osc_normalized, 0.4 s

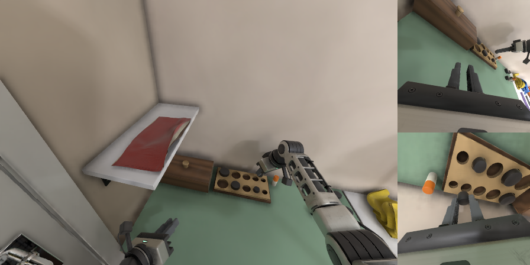R 593 -283 82, 35 13 -93, -34 94 0, 23. L 371 86 92, 81 -45 -37, -24 -84 49, 15. Base. Head 0 34. Camera 128 0 615, 83 0 -56, 0 -100 0

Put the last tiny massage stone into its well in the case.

[0.024, 0.061, -0.126, 0.001, 0.000, 0.007, 0.66, 0.000, 0.000, 0.000, 0.000, 0.000, 0.000, 0.73, 0.000, 0.000, 0.000, 0.000, 0.000]
